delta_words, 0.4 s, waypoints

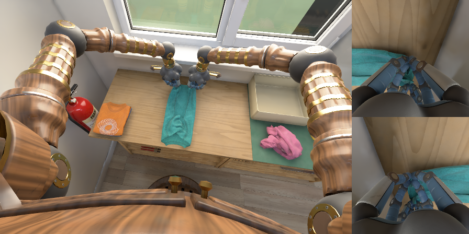R 128 807 664, -5 99 16, -84 4 -55, 4, tips 0 -8 179, 12 2 179, 1 15 176, -11 2 179. L -16 808 683, 10 99 12, -62 -3 79, 2, tips 0 5 181, 8 -5 181, 1 -17 175, -10 -2 178. Base. Camera 1710, 0 88 47, 100 0 0

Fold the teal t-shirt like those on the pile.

R left 1 up 33 near 11 cw 5 tipleft 2 close 4t500525482i462498472m500470479r538498471 L left 2 up 34 near 8 tipnear 1 ccw 5 tipright 2 close 2t500468479i459505467m499529480r536502472 B500500500
